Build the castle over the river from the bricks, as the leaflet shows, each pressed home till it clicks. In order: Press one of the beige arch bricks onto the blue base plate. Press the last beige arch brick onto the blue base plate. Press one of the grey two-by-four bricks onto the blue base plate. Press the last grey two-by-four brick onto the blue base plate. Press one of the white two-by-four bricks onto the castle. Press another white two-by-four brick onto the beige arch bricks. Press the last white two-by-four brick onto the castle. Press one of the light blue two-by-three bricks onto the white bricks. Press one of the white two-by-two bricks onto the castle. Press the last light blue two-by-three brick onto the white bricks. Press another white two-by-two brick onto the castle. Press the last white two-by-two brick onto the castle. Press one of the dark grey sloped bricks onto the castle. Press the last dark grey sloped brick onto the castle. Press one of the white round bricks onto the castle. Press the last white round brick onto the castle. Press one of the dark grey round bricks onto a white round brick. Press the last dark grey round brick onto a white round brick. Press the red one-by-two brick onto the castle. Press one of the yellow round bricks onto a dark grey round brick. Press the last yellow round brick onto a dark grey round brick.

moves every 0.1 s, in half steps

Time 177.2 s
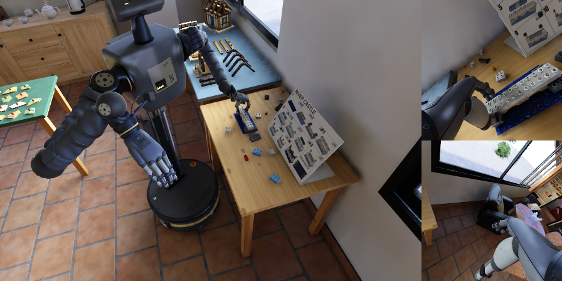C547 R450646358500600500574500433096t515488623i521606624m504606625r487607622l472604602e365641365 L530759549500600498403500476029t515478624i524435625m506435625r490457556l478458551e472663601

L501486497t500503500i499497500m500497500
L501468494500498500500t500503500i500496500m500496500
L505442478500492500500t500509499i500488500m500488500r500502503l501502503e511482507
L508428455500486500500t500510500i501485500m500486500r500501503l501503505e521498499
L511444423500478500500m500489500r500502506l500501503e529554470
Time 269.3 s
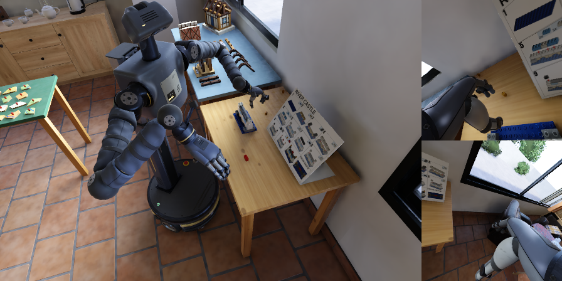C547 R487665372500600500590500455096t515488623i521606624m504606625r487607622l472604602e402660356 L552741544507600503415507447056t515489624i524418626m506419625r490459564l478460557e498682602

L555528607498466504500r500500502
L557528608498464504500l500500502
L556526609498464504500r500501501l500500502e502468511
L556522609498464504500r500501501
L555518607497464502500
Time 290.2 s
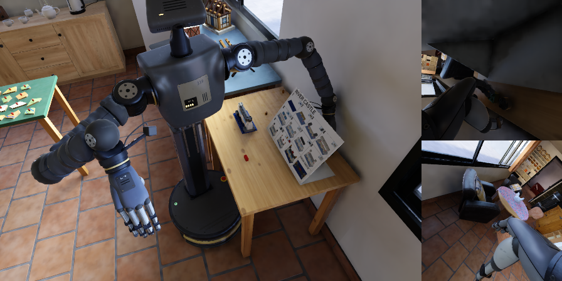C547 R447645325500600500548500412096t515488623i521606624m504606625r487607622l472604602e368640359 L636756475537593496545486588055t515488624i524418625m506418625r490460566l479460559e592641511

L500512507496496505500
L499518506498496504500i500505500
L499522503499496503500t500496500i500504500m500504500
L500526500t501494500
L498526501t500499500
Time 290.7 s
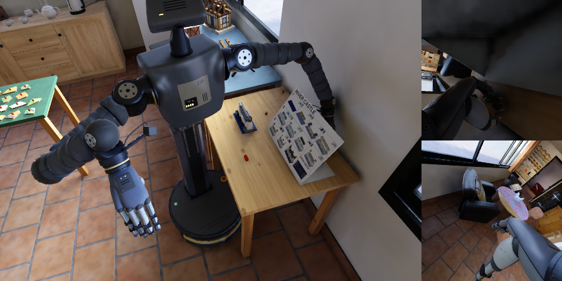C547 R447645325500600500548500412096t515488623i521606624m504606625r487607622l472604602e368640359 L636762476534594496542489590040t515480624i523425625m506425625r490460566l479460559e592646509

L500522500t501493499i500504499m500503499
L500518500t500501500i501500500m501500500
L500512500i500499500
L500508500m501497502
hold
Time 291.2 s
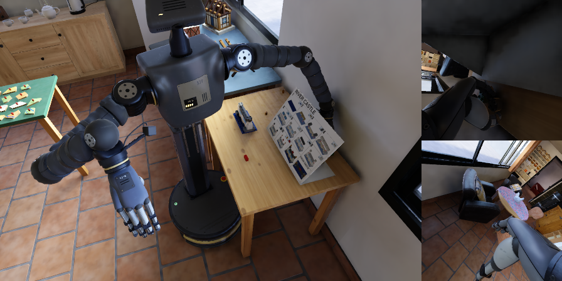C547 R447645325500600500548500412096t515488623i521606624m504606625r487607622l472604602e368640359 L635765476534594495542489590039t515480624i524426625m507426625r490460566l479460559e591650508

Lm500499501
hold
Li500499501
Lt500496500i500503500m500505499
Li500504500m500506499
L503504501501502497500t500496500i500505500m500506500
Lt500496500i500504500m500505500
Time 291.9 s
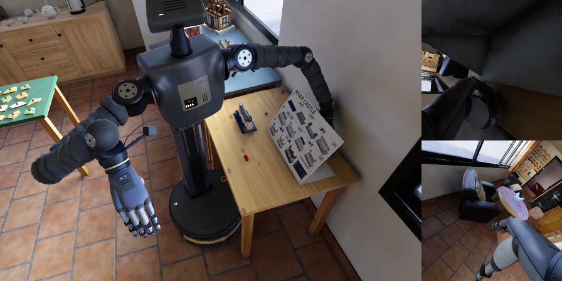C547 R447645325500600500548500412096t515488623i521606624m504606625r487607622l472604602e368640359 L636765476535594495543489590032t515476624i523429625m507431625r490460566l479460559e591651507

Li500504500m500505500
Lt499500500i500504500m500505500
Lt500501500i500504500m499500500
Lt500496499i501500500m500501499
Lt501489498i500501499m500503498r500500498l500500499
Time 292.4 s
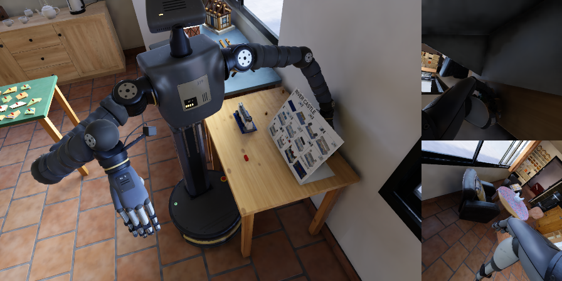C547 R447645325500600500548500412096t515488623i521606624m504606625r487607622l472604602e368640359 L636765476535594495543488590029t515477624i523433625m506434625r490460566l479460559e591651507

Lt501484497i500504499m500507498r500500497l500500497
Li499506499m499507498
L498500501t501487497m499508498r500500497l501499498
L498496501r500500497l501499498
L499490503t501489498m500507498l501499498
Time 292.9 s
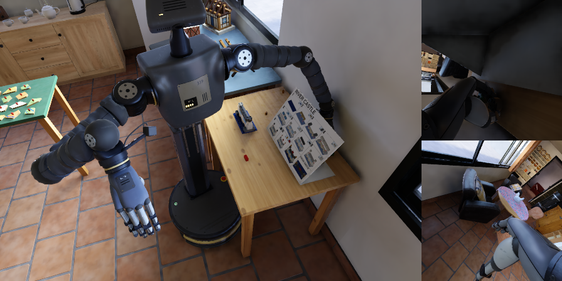C547 R447645325500600500548500412096t515488623i521606624m504606625r487607622l472604602e368640359 L636765476535594496543488590026t515474624i523432625m506434625r490460562l479460556e591650508

L499476510t500491498i500504499m500506498r500500497l500500498
L494466520l500500498
L489464540r500499497l500500498
L484470554l500499498
L482476565
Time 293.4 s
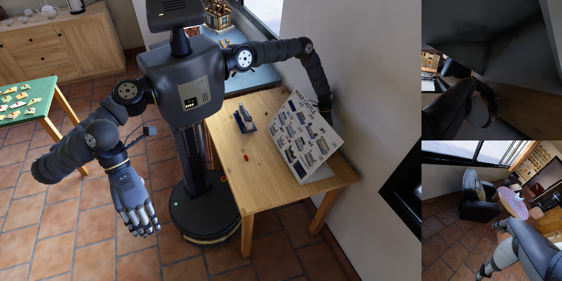C547 R447645325500600500548500412096t515488623i521606624m504606625r487607622l472604602e368640359 L634757484535593496543488590026t515474624i524433625m506434626r490459558l479459552e591641513

L479482569
L478484575t501491498r500499499l500500499
L476486576
L476486579
L475486577i499504499r499498499
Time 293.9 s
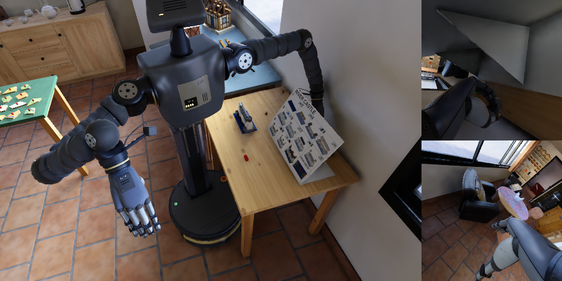C547 R447645325500600500548500412096t515488623i521606624m504606625r487607622l472604602e368640359 L627753504535593495543488590026t516474624i524433625m506434626r490458556l478459551e590635517

L476484579
L473482578
L471478579
L470476580
L470474577
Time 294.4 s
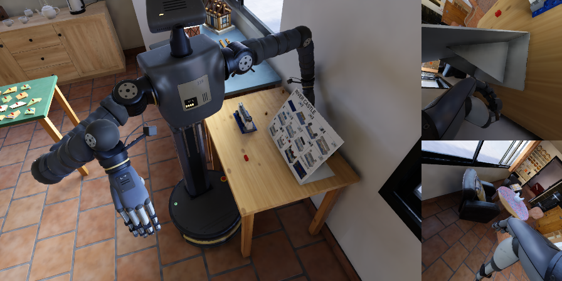C547 R447645325500600500548500412096t515488623i521606624m504606625r487607622l472604602e368640359 L620748525535593495543488590026t516474624i523433625m506434626r489457556l478459551e589632518

L470472573
L467470572
L462468575
L455466575
L449466574
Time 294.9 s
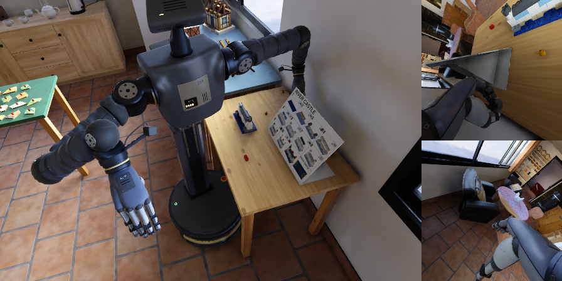C547 R447645325500600500548500412096t515488623i521606624m504606625r487607622l472604602e368640359 L612740543535593495543488590026t516474624i523433625m506434626r489457556l478459551e588633520

L437464570
L425464565
L408464552
L392468539t500489498i500505499
L381474520t500491498i500504499
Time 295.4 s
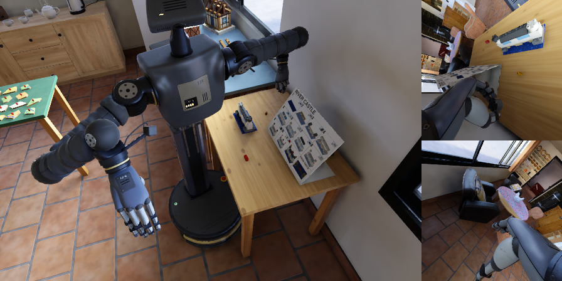C547 R447645325500600500548500412096t515488623i521606624m504606625r487607622l472604602e368640359 L591730560535593496543488590026t516474624i523433625m506434626r489457556l478459551e587634522

L374480503499502503500
L374486491t500490498
L373490485t500488497i499505499m500507497
L375496481t500487496
L376504478t501486496i499506498
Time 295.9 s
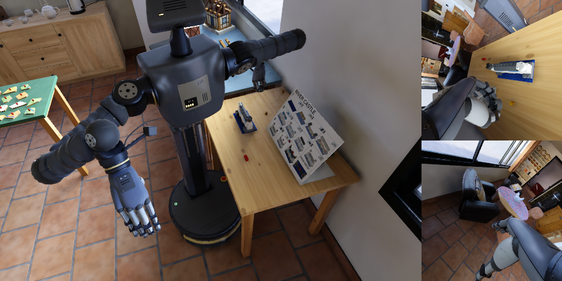C547 R447645325500600500548500412096t515488623i521606624m504606625r487607622l472604602e368640359 L554726559535594495543488589026t515474624i524433625m506434625r489457556l478459551e585638524

L380514478t501489498i499505499
L388522478t500492498i499504499m500506498
L413536481
L440546487t500491498m500505498
L468540494
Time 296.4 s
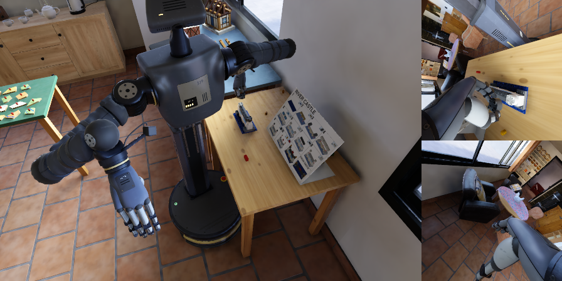C547 R447645325500600500548500412096t515488623i521606624m504606625r487607622l472604602e368640359 L528733553535594495543489589026t515474624i523433625m506434625r489457556l478459551e578651530

L487528498
L499516498
hold
hold
hold
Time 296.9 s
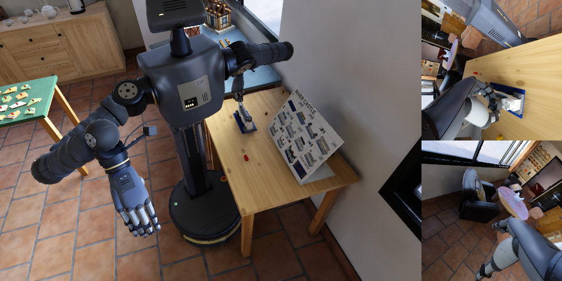C547 R447645325500600500548500412096t515488623i521606624m504606625r487607622l472604602e368640359 L526737553534594495544489589026t515474624i523433625m506434625r489457556l478459551e576654530

L499512503501504502500
L500526504502506503500
L502528503
L501522502
L498516501
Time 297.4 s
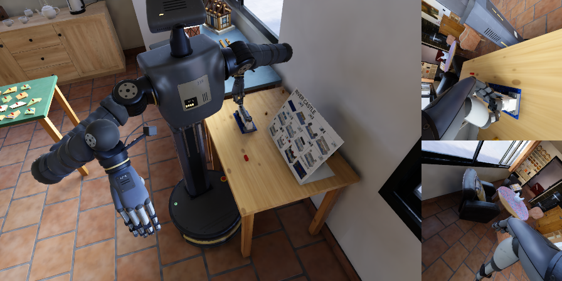C547 R447645325500600500548500412096t515488623i521606624m504606625r487607622l472604602e368640359 L526743554533594495546489588026t515474624i523433625m506434625r489457556l478459551e575656530

L499510498
L500504500
hold
hold
L500508500t501488497i500505499m500506498
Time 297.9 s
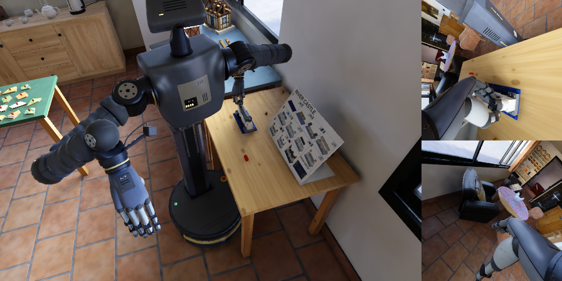C547 R447645325500600500548500412096t515488623i521606624m504606625r487607622l472604602e368640359 L526744554533594495546489588026t515474624i523433625m506434625r489457556l478459551e575657530

L500516500503500501500t502481495i499508498m500509497r500500501
L500520500t503478493i499510497m500511496
L500522500t503475492i499511497m500512496
L500520500t504472490i499512496m500513495r500500499
L500516500t504470490
